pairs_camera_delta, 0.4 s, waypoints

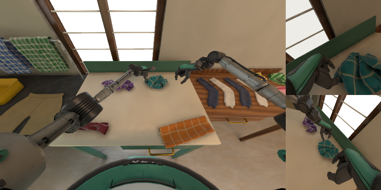R 238 -96 619, -14 70 70, -57 -63 53, 17, tips 15 25 124, 15 70 126, 6 43 74, -10 40 66, -21 39 60. L 30 -139 754, 27 49 83, -9 87 -49, 17, tips 15 -24 125, 15 -69 126, 6 -44 75, -10 -40 66, -22 -39 60. Base. Head 0 48. Camera 1392, 0 -64 -77

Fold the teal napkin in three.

R: position x=+0 y=+0 z=+0 grip=+1 thumb thumb_x=+0 thumb_y=+0 thumb_z=+0 index index_x=+0 index_y=+0 index_z=+0 middle middle_x=+0 middle_y=-1 middle_z=-1 ring ring_x=+0 ring_y=+0 ring_z=+0 little little_x=-1 little_y=+0 little_z=+0 | L: position x=+0 y=+15 z=+23 rotation rx=-4.0 ry=+0.1 rz=-0.4 thumb thumb_x=+0 thumb_y=+0 thumb_z=+0 index index_x=+0 index_y=+0 index_z=+0 middle middle_x=+0 middle_y=+0 middle_z=+0 ring ring_x=+0 ring_y=+0 ring_z=+0 little little_x=+0 little_y=+0 little_z=+0
